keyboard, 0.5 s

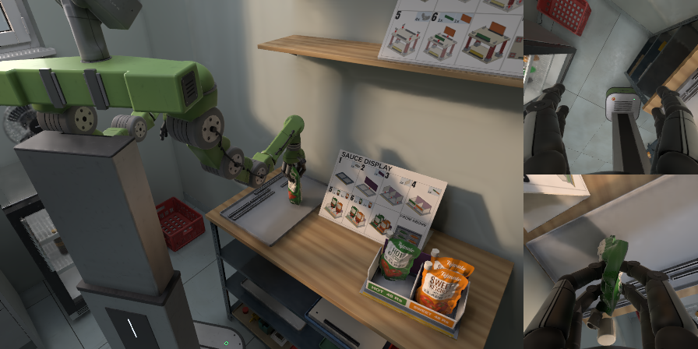R 103 794 1191, 1 100 0, -90 1 -44, 1, tips 19 -6 145, 18 11 144, -18 9 145, -18 -9 144. L -430 657 1372, 0 100 0, 97 0 -23, 126, tips 18 74 147, 18 -74 147, -18 -74 147, -18 74 147. Base. Camera 931, -3 54 84, 100 5 0

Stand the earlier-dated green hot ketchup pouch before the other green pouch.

R> d2 r38 s5 i1 l1 x1
